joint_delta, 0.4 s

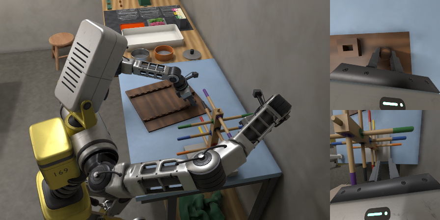R joints 120 37 -114 57 136 -89 -68, 552 -231 263, 2 43 -90, 100 -6 0, 20. L joints 80 41 -88 78 73 -55 22, 624 218 28, 48 -16 -87, -31 -95 0, 30. Torso joints 297. Base. Camera -23 -724 1005, 34 66 -68, 89 -45 0

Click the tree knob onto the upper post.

R499500500501500502500500 L539507500514524468498490 T501
